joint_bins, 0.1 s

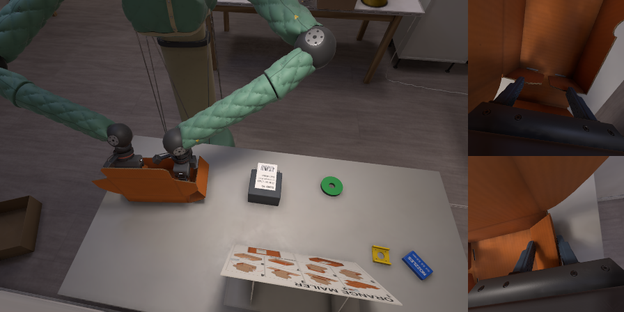R joints 67 36 -102 105 -144 65 -94, 742 -83 55, 45 4 -89, 0 -100 -4, 43. L joints 78 38 -108 102 74 -67 -21, 712 137 86, 0 0 -100, -100 -1 0, 84. Torso joints 875. Base. Camera 1217 360 959, -57 -5 -82, -5 100 -3

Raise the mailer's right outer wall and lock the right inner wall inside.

128 128 127 128 125 129 128 75 128 128 128 128 128 128 128 198 128 128 128 128
